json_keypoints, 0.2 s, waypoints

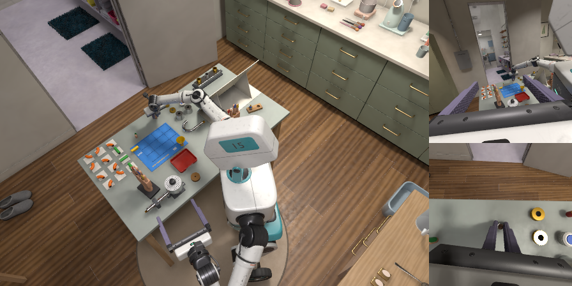R 516 -711 25, 19 -36 -91, -88 -47 0, 17. L 326 146 471, 38 -92 -11, -92 -38 -2, 128. Base. Camera 155 571 1526, 0 -56 -83, -99 11 -7
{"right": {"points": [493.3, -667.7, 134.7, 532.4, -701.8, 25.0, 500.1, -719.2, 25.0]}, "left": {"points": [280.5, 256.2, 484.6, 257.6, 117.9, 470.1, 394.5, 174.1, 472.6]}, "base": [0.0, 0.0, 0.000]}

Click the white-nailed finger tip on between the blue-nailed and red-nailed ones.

{"right": {"points": [491.9, -668.1, 146.7, 524.6, -706.4, 37.4, 507.1, -716.0, 37.3]}, "left": {"points": [280.8, 255.4, 485.1, 257.9, 117.0, 470.6, 394.8, 173.3, 473.0]}, "base": [0.7, 0.0, -0.001]}
